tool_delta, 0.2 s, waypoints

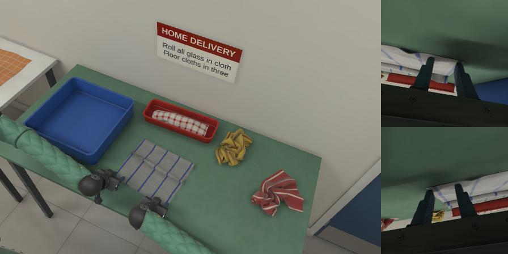R -23 1274 595, 36 71 61, -86 0 51, 36. L -228 1274 716, 37 70 61, -86 1 51, 35. Camera 2140, 6 78 63, 100 -8 0

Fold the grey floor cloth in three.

R501501501501500501496 L502499501499500499497
